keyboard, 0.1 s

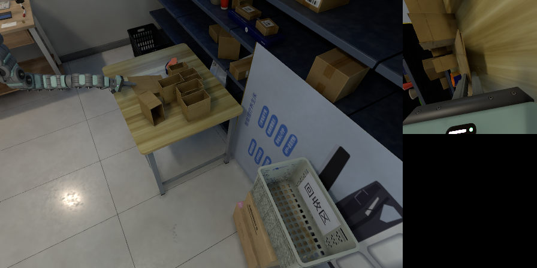R -505 1199 1363, 77 50 41, -44 87 -23, 12. Base. Camera 2024, 0 80 60, 100 0 0

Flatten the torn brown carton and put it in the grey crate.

> r7 s1 x12
